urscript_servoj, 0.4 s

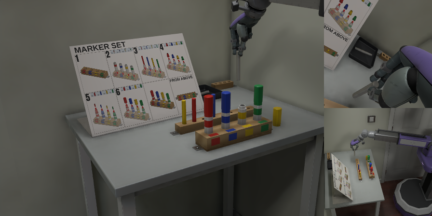R joints 14 93 207 6 -56 -9, 827 -166 220, -1 0 -100, 99 -11 -1, 5, tips 16 36 122, 23 58 122, 7 55 123, -8 30 70, -17 31 63. Torso joints 651. Base. Camera -82 510 425, 87 -37 -33, -41 -91 -5
servoj([0.2491, 1.6151, 0.207, 0.0974, -0.9841, -0.1611])
rq_move(240)
set_thumb([0.016, 0.036, 0.122])
set_index([0.023, 0.058, 0.122])
set_middle([0.007, 0.055, 0.123])
set_ring([-0.008, 0.030, 0.070])
set_little([-0.017, 0.031, 0.063])
set_torso([0.651])
set_base([0.000, 0.000, 0.0000])

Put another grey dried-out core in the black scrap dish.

servoj([0.2618, 1.6104, 0.227, 0.0774, -0.9699, -0.1240])
rq_move(255)
set_thumb([0.015, 0.042, 0.120])
set_index([0.023, 0.057, 0.122])
set_middle([0.006, 0.051, 0.121])
set_ring([-0.008, 0.030, 0.069])
set_little([-0.016, 0.031, 0.063])
